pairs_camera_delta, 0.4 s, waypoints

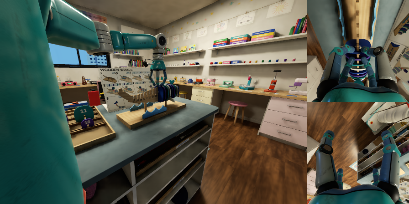R 353 -66 -88, 0 95 30, -62 -23 75, 126, tips 0 -73 123, 72 0 123, 0 72 123, -72 0 123. L 26 -105 594, 1 95 30, -100 -1 7, 26, tips 0 19 123, 20 0 123, 0 -20 123, -21 0 124. Base. Head 52 17. Camera 1090, 0 -95 -30

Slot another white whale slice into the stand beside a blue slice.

R: position x=+0 y=+0 z=+0 | L: position x=-66 y=-11 z=-17 rotation rx=+0.0 ry=+13.4 rz=+4.0 grip=-1 index index_x=+0 index_y=+0 index_z=-1 middle middle_x=+0 middle_y=+0 middle_z=+0 ring ring_x=+0 ring_y=+0 ring_z=+0 | base forward=+0 left=+0 turn_left=+0.0
